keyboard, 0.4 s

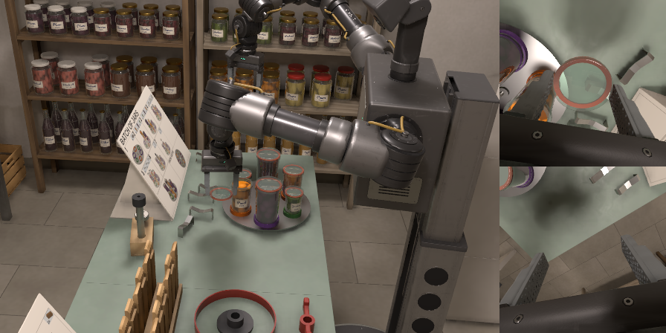R 11 694 1735, 0 100 0, -93 0 37, 87. L -48 855 1348, -1 100 0, -100 -1 -8, 67. Base. Camera 993, 2 50 87, 100 -4 0

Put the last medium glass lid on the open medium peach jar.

L> d44 r35 w61 q7 x10
